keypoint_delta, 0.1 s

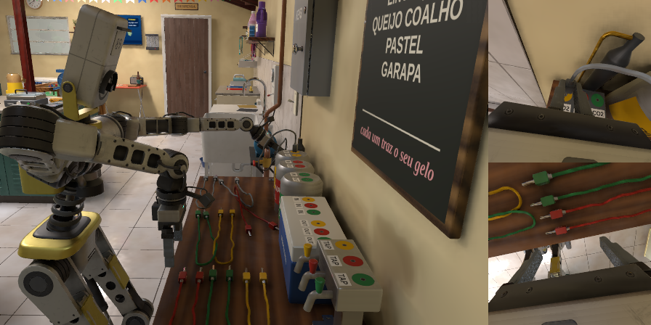R -156 451 795, 0 100 0, 1 0 -100, 110. L 182 422 1593, 81 58 1, 0 1 -100, 17. Base. Camera 553, 1 28 96, 100 -2 0

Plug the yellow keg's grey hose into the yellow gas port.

R500500500 L501502499503497518502498484 B500500500
